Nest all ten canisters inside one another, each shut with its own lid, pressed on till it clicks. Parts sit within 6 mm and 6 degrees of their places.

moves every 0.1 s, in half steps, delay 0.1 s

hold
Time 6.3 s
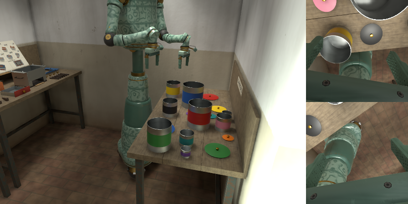C523 R499588624499600500443500418110e428543631 L561601680500600499443499418110e523547742

Le508500506
Le521498512
Le528498515
hold
hold
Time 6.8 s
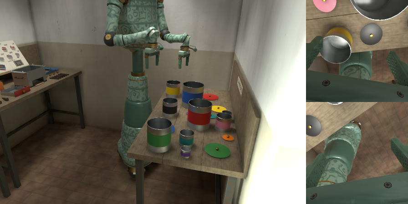C523 R499589624499600500443500418110e429543631 L562601680500600499443499418110e527547744

hold
hold
B501496504
B503488515
B506477528
B509467540
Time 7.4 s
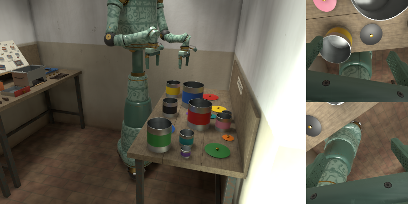C523 R500588623499600500445499417110e429543628 L562601680499600499444499417110e526547743

B512458550
B514453557
B514451559
B514452558
B513456554
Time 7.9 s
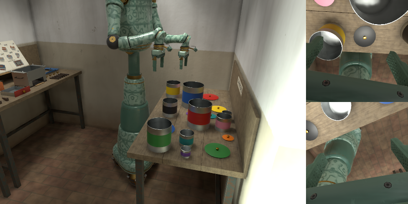C523 R511589608499600500461500408110e441543601 L561601675500600499460499408110e515547732

B511462547
B508470537
L500498504 B505479525
B502491511
hold
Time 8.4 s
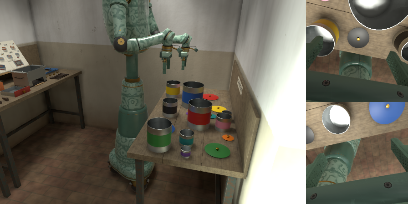C523 R523589597499600500476500403110e455543580 L562601671500600499476499403110e507547720

R498496508
hold
hold
hold
R501516478 L503504521
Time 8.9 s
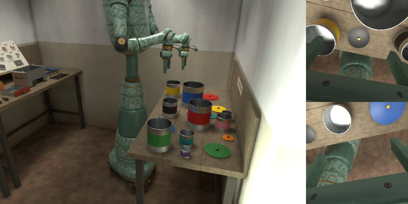C523 R523588599499600500476500403110e454543580 L562601673500600499475499403110e507547721

R504532462501500498500 L508510550503500499500
R505548443 L511516576
R506558426 L513518590
R509566416 L514520597
R509568414 L516520598
